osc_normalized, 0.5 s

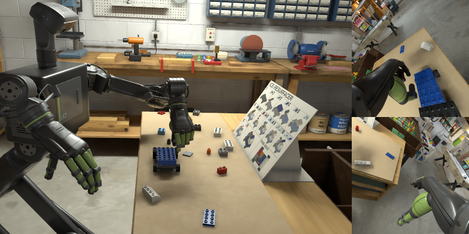R 356 -421 187, 0 0 -100, 100 0 0, 96, tips 15 -12 123, 21 106 124, 4 106 125, -13 107 122, -28 104 102. L 493 9 90, 0 0 -100, -46 89 0, 12, tips 17 -28 107, 19 -66 108, 6 -44 72, -10 -40 62, -21 -39 58. Base. Camera 710 -975 563, -21 92 -33, 97 24 5

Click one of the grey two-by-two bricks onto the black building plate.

[0.000, 0.000, 0.000, 0.000, 0.000, 0.000, -1.00, 0.000, 0.000, 0.000, 0.000, 0.000, 0.000, 0.000, 0.000, 0.000, 0.000, 0.000, 0.000, 0.000, 0.000, 0.000, 0.337, 0.397, -0.017, -0.001, -0.003, 0.805, 0.69, 0.000, 0.000, 0.000, -0.008, 0.003, 0.000, 0.001, -0.001, 0.006, 0.001, 0.001, 0.021, -0.001, 0.000, 0.006, 0.000, 0.000, 0.000]
